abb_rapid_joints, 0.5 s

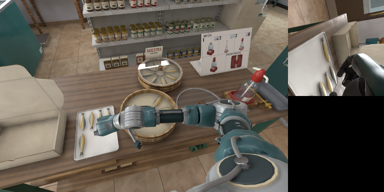R joints 38 49 -68 118 34 -40 -28, 482 -36 906, 60 -3 -80, 5 100 0, 20, tips 17 23 107, 17 71 108, 7 43 74, -10 40 66, -21 40 59. Torso joints 780. Base. Camera 121 -41 1497, 58 -30 -76, -47 -88 0
MoveAbsJ [38.0,49.0,-68.3,118.1,33.9,-39.8,-27.6], vmax, fine, tool0;
g_MoveTo 19.6;
Set_thumb [16.7,22.6,106.6];
Set_index [16.8,71.1,107.9];
Set_middle [6.6,43.3,74.5];
Set_ring [-9.6,39.9,66.0];
Set_little [-20.9,39.6,59.3];
Set_torso [779.5];
Set_base [0.0,0.0,0.0];

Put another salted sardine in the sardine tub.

MoveAbsJ [34.3,21.7,-65.2,107.6,10.3,-61.3,-10.2], vmax, fine, tool0;
g_MoveTo 19.9;
Set_thumb [16.7,22.7,106.6];
Set_middle [6.6,43.3,74.6];
Set_ring [-9.6,39.8,66.0];
Set_little [-20.7,39.6,59.3];
Set_base [-0.2,0.0,0.0];
